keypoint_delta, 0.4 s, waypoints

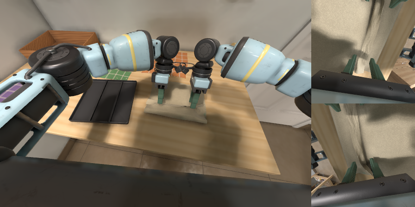R 161 392 279, -6 92 -39, 16 40 90, 40. L 24 396 305, -7 92 -39, -17 -40 -90, 39. Base. Head 5 55. Camera 429, 0 82 57, 100 0 0

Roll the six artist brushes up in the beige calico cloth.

R499479499501505502504505519 L500479499500504501504504519
